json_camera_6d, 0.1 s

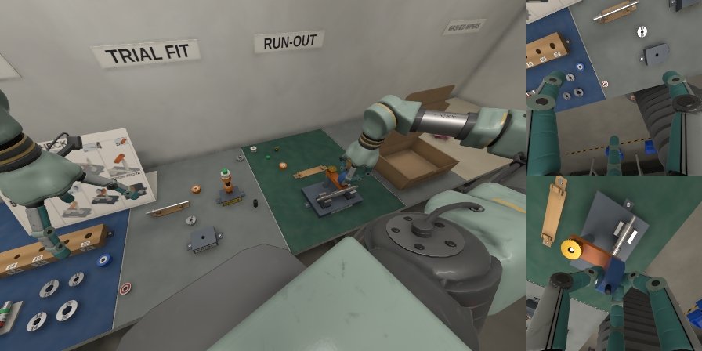R 301 7 618, -2 66 75, 35 71 -62, 17, tips 0 -26 147, 8 10 143, -7 10 143. L -366 77 370, -1 68 73, 83 -40 38, 142, tips 0 82 147, 71 -41 147, -71 -41 147. Base. Camera 615, 0 -68 -73
{"right": {"position": [0.301, 0.007, 0.618], "rotation": [0.937, -0.248, 0.246, 0.348, 0.706, -0.617], "gripper": 0.017, "thumb": [0.000, -0.026, 0.147], "index": [0.008, 0.010, 0.143], "middle": [-0.007, 0.010, 0.143]}, "left": {"position": [-0.366, 0.077, 0.370], "rotation": [-0.555, -0.612, 0.564, 0.832, -0.403, 0.381], "gripper": 0.142, "thumb": [0.000, 0.082, 0.147], "index": [0.071, -0.041, 0.147], "middle": [-0.071, -0.041, 0.147]}, "base": [0.000, 0.000, 0.000]}

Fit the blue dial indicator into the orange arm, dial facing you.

{"right": {"position": [0.301, 0.007, 0.617], "rotation": [0.937, -0.248, 0.246, 0.348, 0.705, -0.618], "gripper": 0.026, "thumb": [0.000, -0.031, 0.147], "index": [0.016, 0.013, 0.144], "middle": [-0.015, 0.013, 0.144]}, "left": {"position": [-0.366, 0.077, 0.370], "rotation": [-0.555, -0.612, 0.564, 0.832, -0.403, 0.381], "gripper": 0.142, "thumb": [0.000, 0.082, 0.147], "index": [0.071, -0.041, 0.147], "middle": [-0.071, -0.041, 0.147]}, "base": [0.000, 0.000, 0.000]}
